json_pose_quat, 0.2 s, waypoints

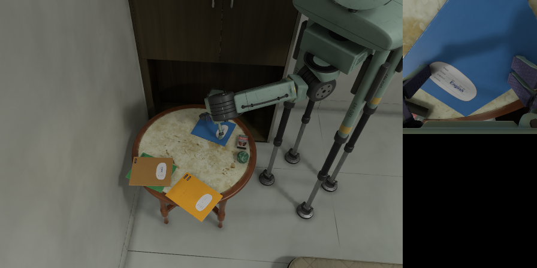R 361 -364 524, 0 -1 -100, -39 -92 1, 120. Base. Camera 1202 410 1933, -43 -45 -79, -72 69 0
{"arm": {"position": [0.361, -0.364, 0.524], "rotation": [0.004, 0.980, -0.200, 0.002], "gripper": 0.120}, "base": [0.000, 0.000, 0.000]}

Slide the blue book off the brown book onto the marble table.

{"arm": {"position": [0.365, -0.362, 0.541], "rotation": [0.002, 0.979, -0.201, 0.000]}}
